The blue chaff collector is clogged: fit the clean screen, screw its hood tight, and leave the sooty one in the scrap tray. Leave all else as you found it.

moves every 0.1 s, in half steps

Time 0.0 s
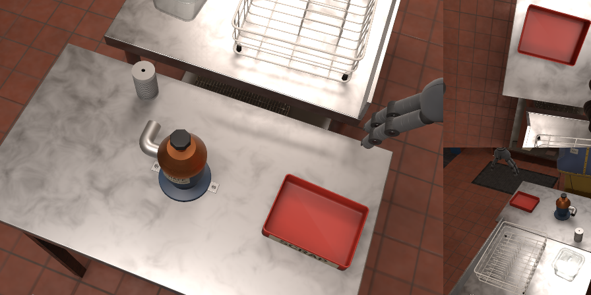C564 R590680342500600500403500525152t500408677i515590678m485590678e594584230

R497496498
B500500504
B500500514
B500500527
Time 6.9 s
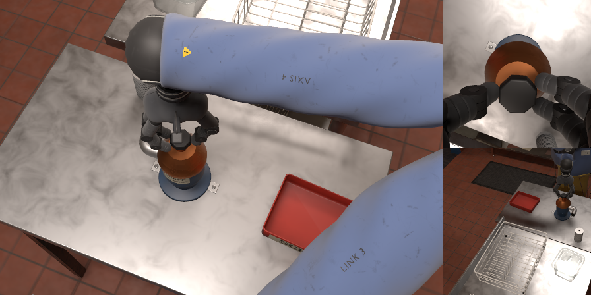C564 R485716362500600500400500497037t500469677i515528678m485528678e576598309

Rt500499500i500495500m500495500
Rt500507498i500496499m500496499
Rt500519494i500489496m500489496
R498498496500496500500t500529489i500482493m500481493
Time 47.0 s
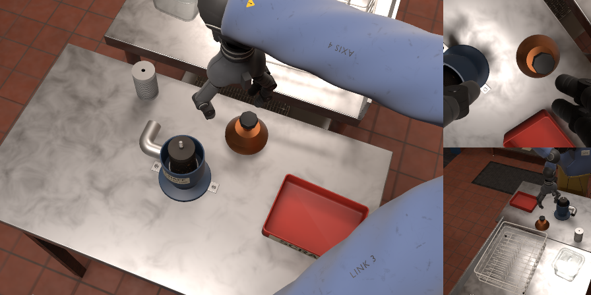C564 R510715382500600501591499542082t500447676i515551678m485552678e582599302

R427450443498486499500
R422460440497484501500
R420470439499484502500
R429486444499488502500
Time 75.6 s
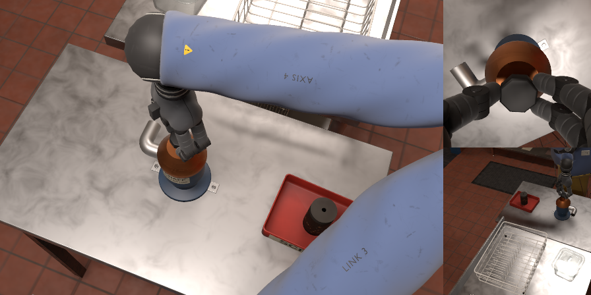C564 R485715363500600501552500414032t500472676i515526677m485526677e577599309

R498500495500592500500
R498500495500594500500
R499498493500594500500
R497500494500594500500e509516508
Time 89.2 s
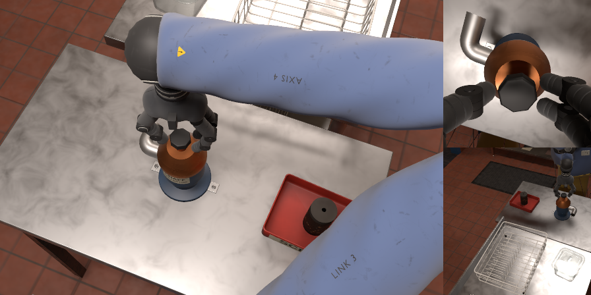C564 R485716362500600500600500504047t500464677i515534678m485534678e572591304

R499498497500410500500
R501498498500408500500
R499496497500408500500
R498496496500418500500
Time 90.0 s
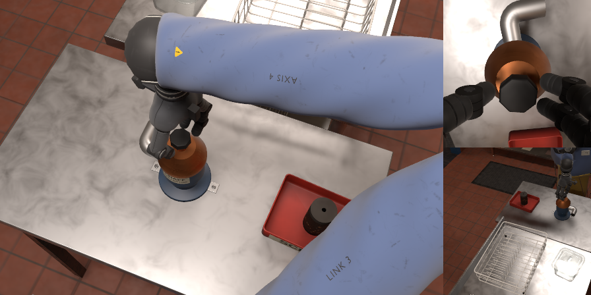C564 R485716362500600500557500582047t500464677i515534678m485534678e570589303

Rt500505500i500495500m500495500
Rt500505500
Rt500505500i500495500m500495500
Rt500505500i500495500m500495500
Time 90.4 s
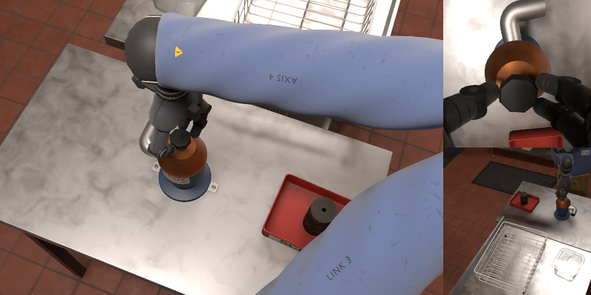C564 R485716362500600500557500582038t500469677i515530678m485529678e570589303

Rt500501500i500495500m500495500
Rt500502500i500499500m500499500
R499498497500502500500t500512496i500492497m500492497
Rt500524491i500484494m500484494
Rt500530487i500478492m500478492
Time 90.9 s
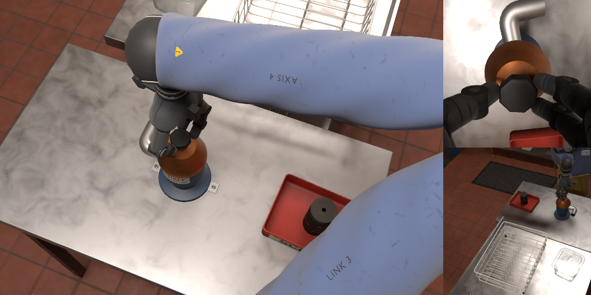C564 R485716362500600500558500581033t500471677i515527678m485527677e570589303

R498496499500506500500m500479493
R498496499500540500500t500529488e514516508
R498496499500576500500e525532517
R499496497500590500500
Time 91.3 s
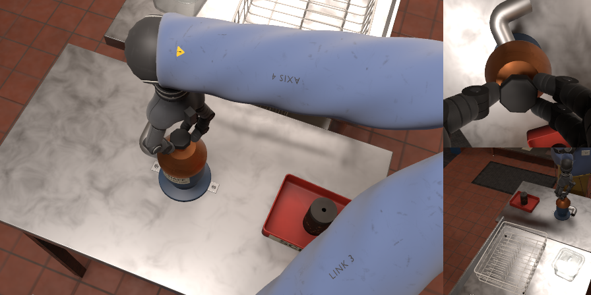C564 R485716362500600500580500560032t500472676i515526678m485526677e572592305

R499496497501590498500
R499496497501592498500e511514509
R499496497500592500500
R499496497500592500500
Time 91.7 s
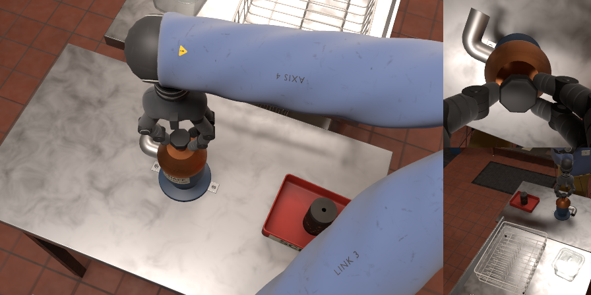C564 R485716362500600500600500494032t500471676i515526678m485526677e574594306

R500496496501592498500
R500496496501590498500e512514507
R500496496500592500500
R500496496500592500500
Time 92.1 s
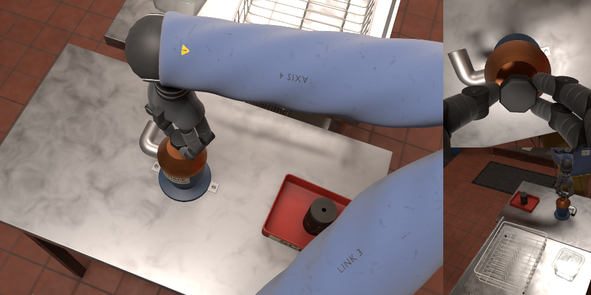C564 R485716363500600500571500430032t500471676i515526678m485526677e575596307

R498496495501590498500
R498496495501592498500
R498496495500592500500e509516508
R498496495500592500500
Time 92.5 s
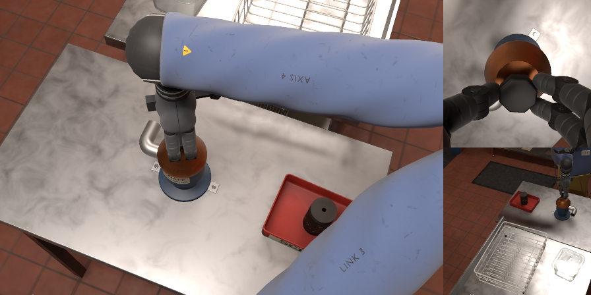C564 R485716363500600500508500400032t500471676i515526678m485526677e576598308

R498496495500592500500
R497496494498590499500e507514508
R497496494498590499500
R497496494501592498500
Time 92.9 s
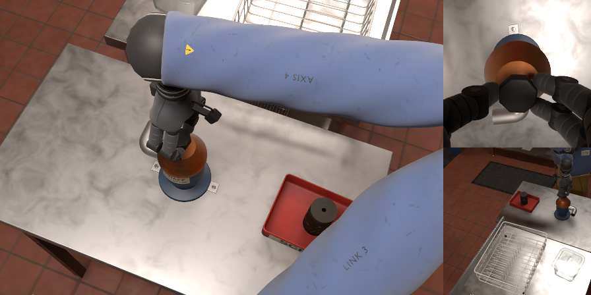C564 R485716363500600500441500419032t500471676i515526678m485526677e577600309

R497496494501592498500
R497496494500590500500e511516509
R496496495500590500500
R496496495500592500500
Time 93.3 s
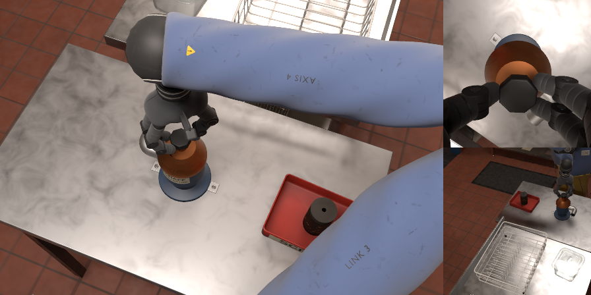C564 R485716363500600500403500478032t500471676i515526678m485526677e578601311

R496496495500592500500
R496496495500590500500e509516508
R496496495500590500500
R495496497500592500500
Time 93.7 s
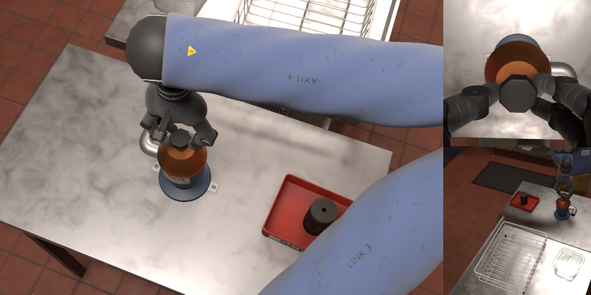C564 R485716362500600500411500547032t500471676i515526678m485526677e579603311

R495496497500592500500
R495496497500590500500e509514505
R497496498500592500500
R497496498500580500500
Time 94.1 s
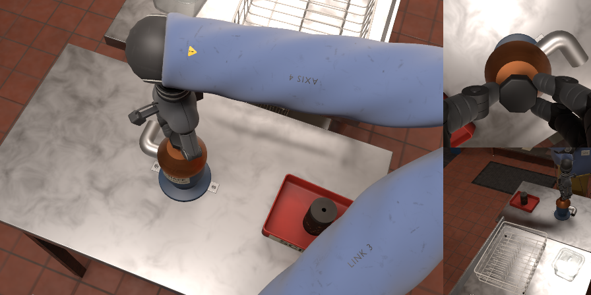C564 R485716362500600500464500593032t500471676i515526678m485526677e579604312

R497496498500544500500
hold
R497496498
hold
Rt500519493i500486496m500486496
Rt500505499i500497499m500497499
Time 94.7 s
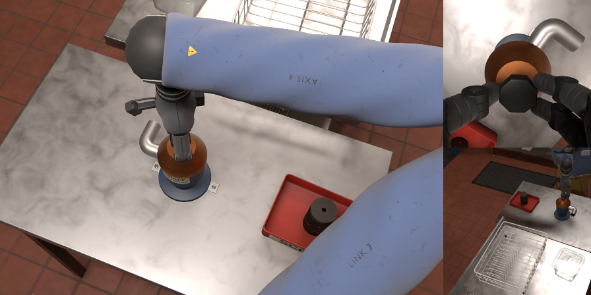C564 R485716362500600500483500598034t500470677i515527678m485527678e579604312

Rt500499500i500501500m500501500
Rt500498500i500502500m500502500
R497498498500486500500t500497500i500503500m500503500e498494495
R498498496500452500500t500496500i500506500m500505500e489474482
R498496496500422500500t500496500m500505500
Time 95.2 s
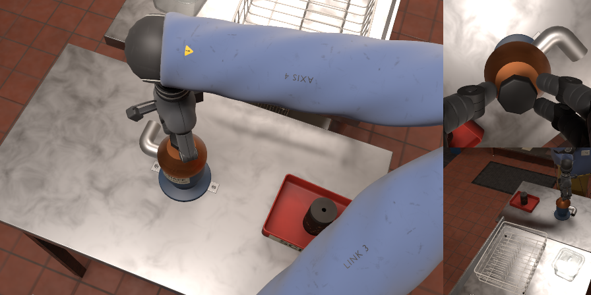C564 R485716362500600500458500591043t500466677i515531678m485531678e577601311

R498496496500408500500
R501498498500408500500t500499500m500502500
R501498498500410500500e511512501
R499496497500412500500
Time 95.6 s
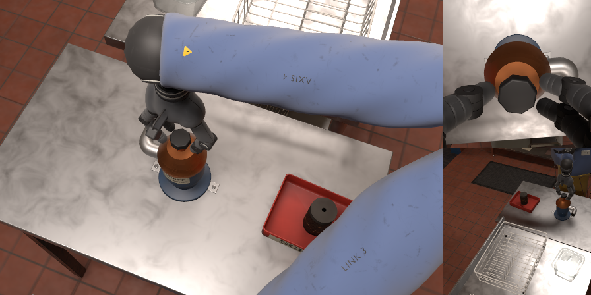C564 R485716362500600500409500542047t500464677i515534678m485534678e577599309

R498496496500412500500e505508503
R497496498500410500500
R497498498500408500500
R498496496500408500500
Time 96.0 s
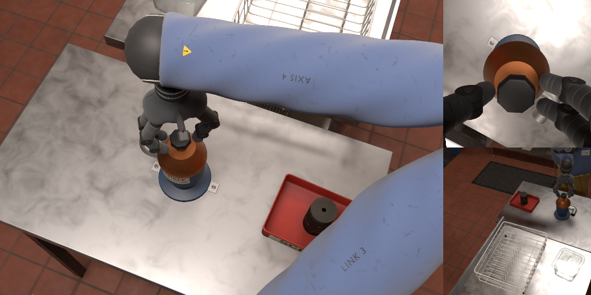C564 R485716362500600500404500473047t500464677i515534678m485534678e576598309

R499496497500410500500
R499498497500408500500
R499498497500408500500e503502499
R499498497500408500500
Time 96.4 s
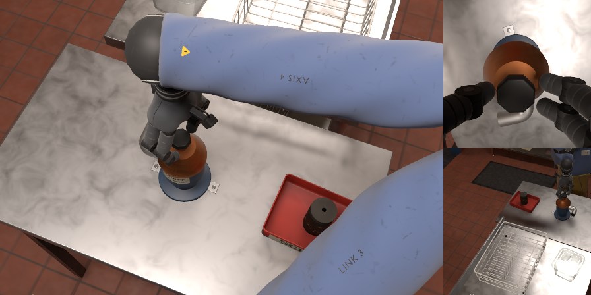C564 R485716362500600500445500416047t500464677i515534678m485534678e575597308

R499498497500408500500
R498496496500410500500
R498496496500410500500
R498496499500408500500e503500499
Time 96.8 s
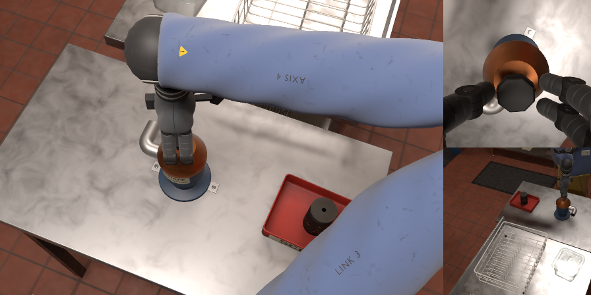C564 R485716362500600500504500400047t500464677i515534678m485534678e574594307

R498498499500408500500
R499498497500408500500
R498496496500410500500
R498496496499410502500
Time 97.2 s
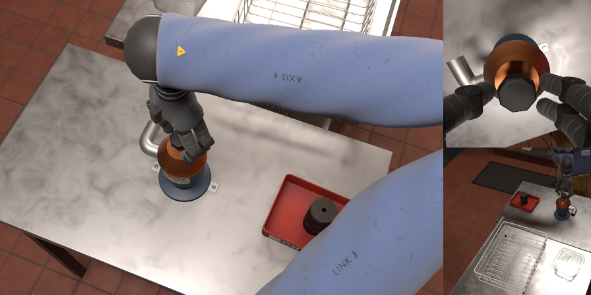C564 R485716362501600500575499434047t500464677i515534678m485534678e572593306

R499498497499408502500e506504497
R499498497502408501500
R499498497502408501500
R498496496500410500500
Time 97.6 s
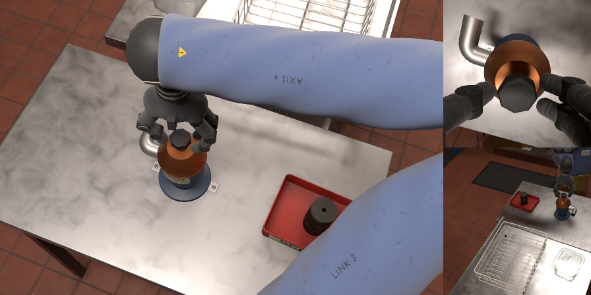C564 R485716362500600500600500499047t500464677i515534678m485534678e572591304

R498496496500438500500
R499496497500474500500
hold
hold
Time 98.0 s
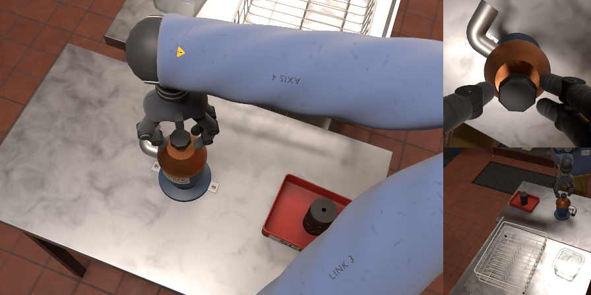C564 R485716362500600500598500519047t500464677i515534678m485534678e571590304

Rt500502500i500499500m500499500
Rt500505500i500495500m500496500
R497498498500502500500t500505500
Rt500505500i500495500m500496500
Rt500505500i500495500m500496500
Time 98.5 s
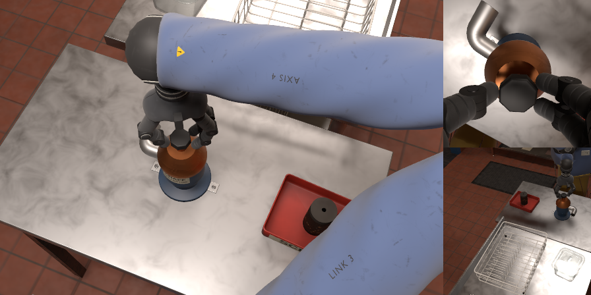C564 R485716362500600500598500518039t500468677i515530678m485530678e571590304

R499496497t500500499i500495500m500496500
Rt500499500i500501500m500496501
R499496497500502500500t500507498i500496499m500497499
Rt500519495i500488497m500490497
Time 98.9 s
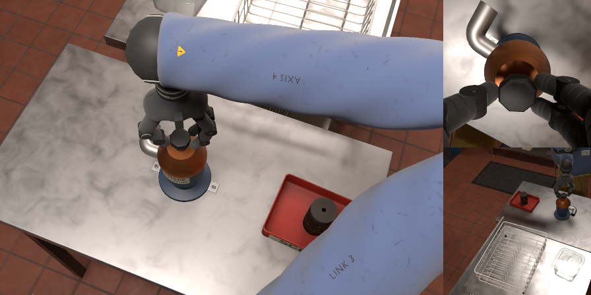C564 R485716362500600500598500517035t500469677i515527678m485527678e571590304

R498498496501508498500t500524492i500484495m500486495e513516510
R499496497501540498500t500522492e521528516
R499496497500574500500i500484495
R499496497500590500500t500523491i500482494m500484495
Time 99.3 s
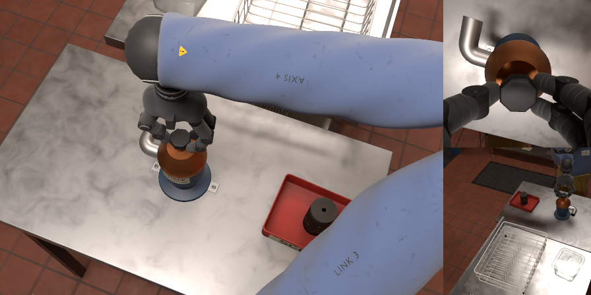C564 R485716362500600500598500479033t500471676i515527678m485526678e573594306

R499496497501594498500t500526490i500480493m500482494
R500496496501594498500t500529488i500478492m500480493
R500496496500592500500e516518509
R500496496500592500500
